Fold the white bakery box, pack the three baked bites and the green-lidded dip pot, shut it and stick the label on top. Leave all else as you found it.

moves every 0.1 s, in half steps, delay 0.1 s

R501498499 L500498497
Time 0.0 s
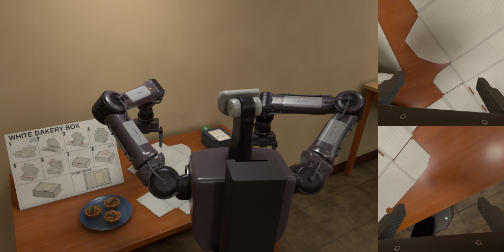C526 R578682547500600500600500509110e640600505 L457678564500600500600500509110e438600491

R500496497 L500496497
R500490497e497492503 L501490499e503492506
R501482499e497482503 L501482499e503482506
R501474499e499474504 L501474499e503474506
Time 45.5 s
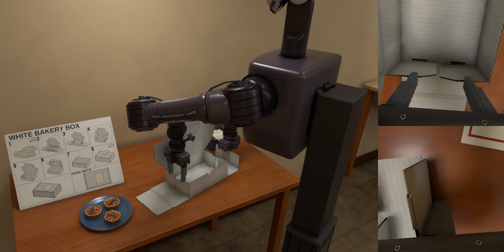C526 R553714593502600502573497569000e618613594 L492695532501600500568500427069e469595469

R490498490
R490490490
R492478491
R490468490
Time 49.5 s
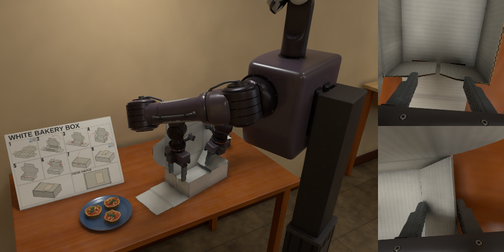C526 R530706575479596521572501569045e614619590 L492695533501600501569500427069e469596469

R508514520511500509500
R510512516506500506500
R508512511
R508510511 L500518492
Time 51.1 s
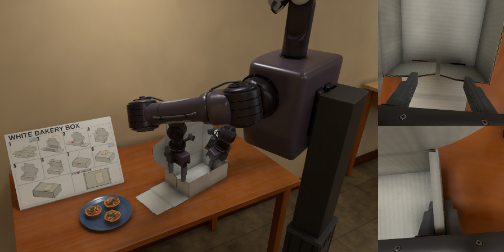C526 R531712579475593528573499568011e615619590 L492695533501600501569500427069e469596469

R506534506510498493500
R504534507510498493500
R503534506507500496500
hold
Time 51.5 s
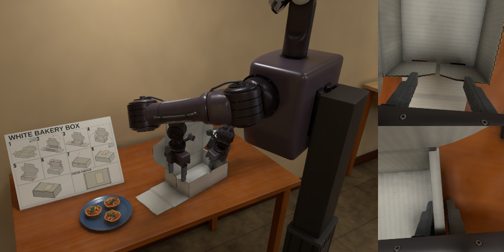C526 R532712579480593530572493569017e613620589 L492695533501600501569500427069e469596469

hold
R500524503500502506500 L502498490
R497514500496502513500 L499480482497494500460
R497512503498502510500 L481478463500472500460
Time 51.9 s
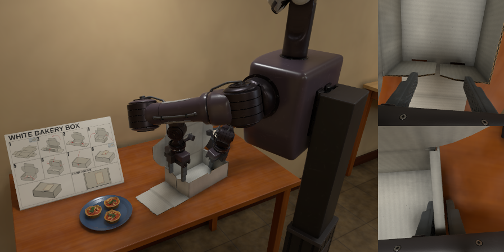C526 R532712579478594527572497569015e616619590 L492694531501600500569499428070e468595468

L458486440501448501460
L442504426500428500500
R500514503503500503500 L429516427500418500500
L422524437500412500460e495502429
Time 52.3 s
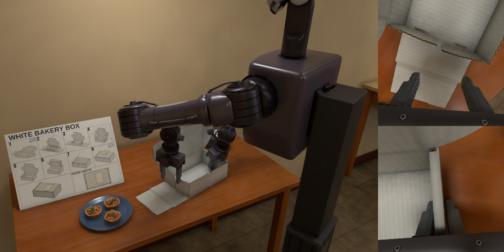C526 R531712579475593526572500569015e616619590 L482693518500600501593500464050e465596450

R501514504 L422530442500410500460
L426538449500410500470
L433542459500412500500
L447544474500420500500
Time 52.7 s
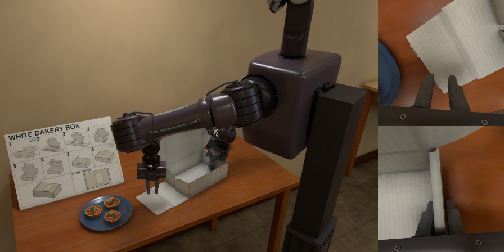C526 R531712579475593526572500569015e616618590 L465700506500600501595500531007e466598439

L463544485499434501500
L485538496497458503500
L496528501496478507500
L501516501
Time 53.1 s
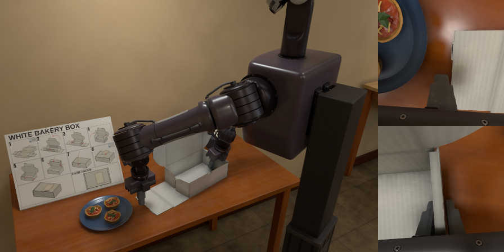C526 R531712579475593526572500569015e616618590 L458709503499600499574501568000e467603440

hold
hold
hold
hold
hold
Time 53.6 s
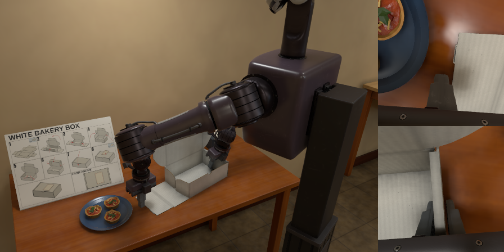C526 R531712579475593526572500569015e616618590 L458711503497600498573503569000e468603440

L501500504
hold
L501498504
Le497494508
hold
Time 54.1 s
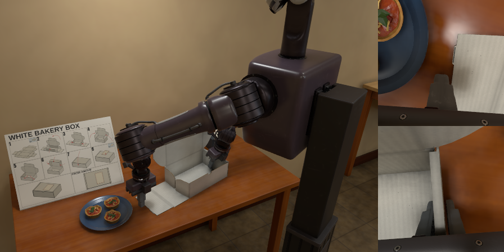C526 R531712579475593526572500569015e616618590 L458710503497600498573503569000e467603441

hold
L501510501
L501518504
L503516506
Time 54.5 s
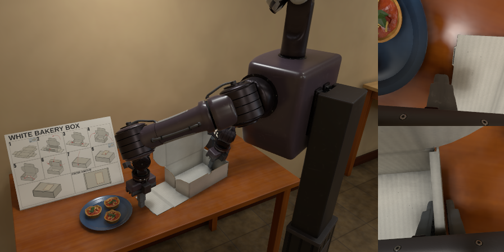C526 R531712579475593526572500569015e616618590 L458712504497600498573503569000e468604442

L504510507
L508504509
L513500510
L511494509
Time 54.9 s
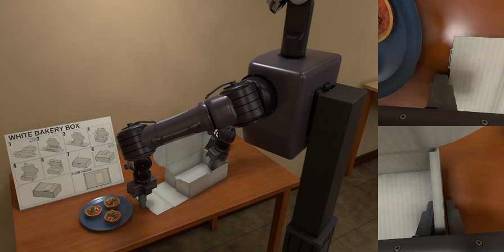C526 R531712579475593526572500569015e616618590 L459714505497600498573504569000e468605444

L507488507
L508474509
L510462510
L515456516
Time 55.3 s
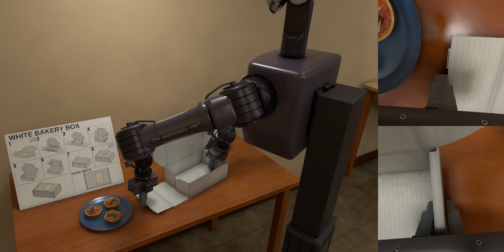C526 R531712579475593526572500569015e616618590 L459709505496600498572504569000e467603443

L521454519
L527458524
L525470523
L497506497
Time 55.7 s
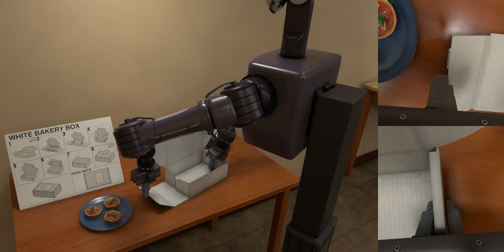C526 R531712579475593526572500569015e616618590 L463701509496600498572504569000e466601443

L469542471
L474560473501500496500
L492556491504500496500e506516509
L508526506507500493500
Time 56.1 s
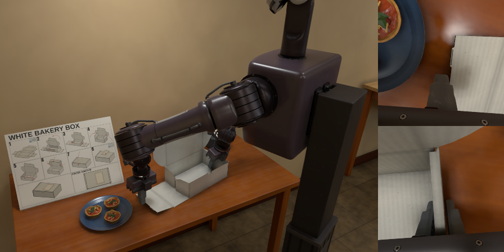C526 R531712579475593526572500569015e616618590 L458712504499600499573501569000e468604442

L514490514511500489500
L520464517514500486500
L527450524516502485500
L535450533512502486500
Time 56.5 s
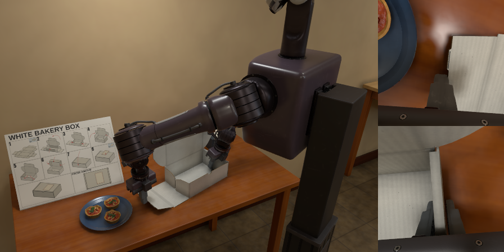C526 R531712579475593526572499569015e616618590 L461706507508599509572488568000e467601437

L545456540507500490500
L552472547509500492500
L552488547510502490500
L541500536510502487500
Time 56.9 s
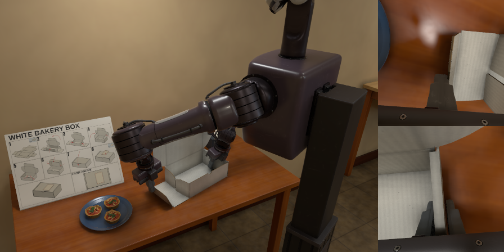C526 R531712579475593526572500569015e616618590 L470699516515598515571479567000e467601438

L528512523507500490500
L515522513501500499500
L506532503494500506500
L497542494484500515500
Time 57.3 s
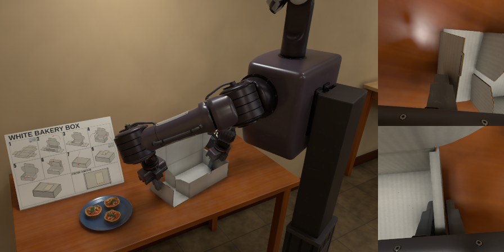C526 R531712579475593526572500569015e616618590 L473703519517597517571476567000e468604441

L492546491478500524500
L494542494477500525500e508512560
L497534497478500524500
L499520501486500517500
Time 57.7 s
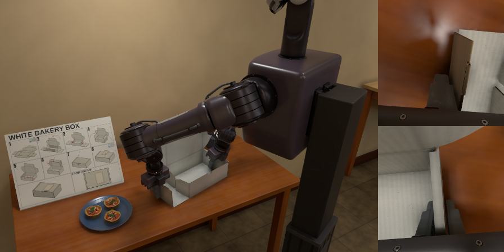C526 R531712579475593526572500569015e616618590 L472712517500600501573500569000e470607452

L504512504
L508506506
L511500509
L511490509
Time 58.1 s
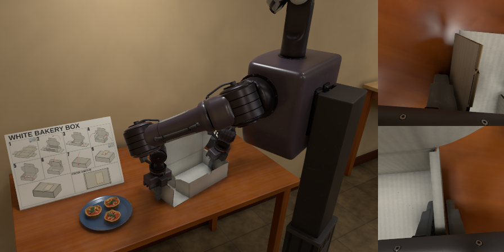C526 R531712579475593526572500569015e616618590 L472714518497600498572503569000e470608455

L508478506
L510468507
L511464509
L514460512
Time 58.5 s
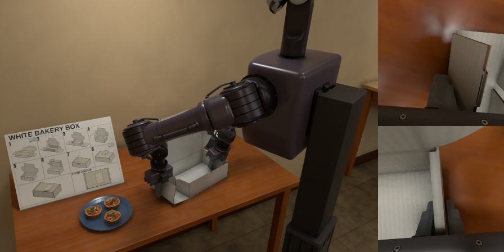C526 R531712579475593526572500569015e616618590 L473708519497600498572504569000e469606454

L517462514
L511476511
L507490507
hold
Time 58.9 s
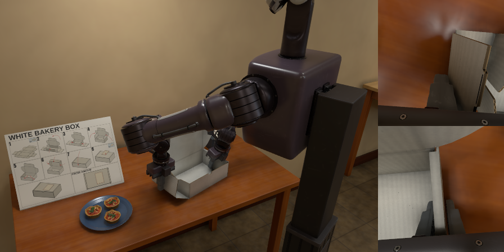C526 R531712579475593526572500569015e616618590 L475703520497600498572504569000e469605455

hold
L510488510507502490500
L514476514516502482540
L513468513522500476540
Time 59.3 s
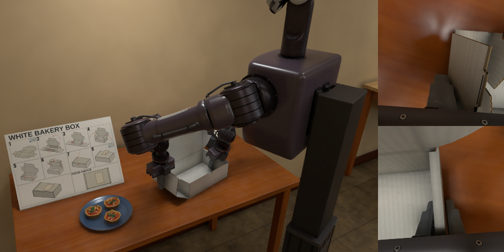C526 R531712579475593526572500569015e616618590 L477700522504600504573495568000e468604451

L508462509524500473540e491484442
L507458507527500474540e492482440
L508460509527500474540
L515472513524500473528
